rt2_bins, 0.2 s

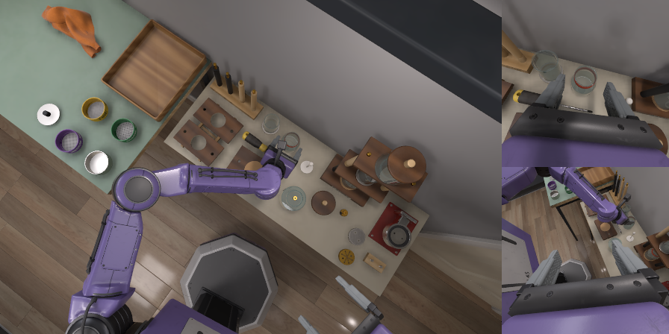R 328 -123 1214, 23 70 -67, 94 -33 -2, 94. L 661 68 876, 75 -5 -66, -7 -100 0, 72. Base. Camera 428 89 1794, 13 6 -99, 45 -89 0

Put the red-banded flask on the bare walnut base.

0 128 128 128 128 128 128 0 134 127 123 128 128 128 60 128 128 128
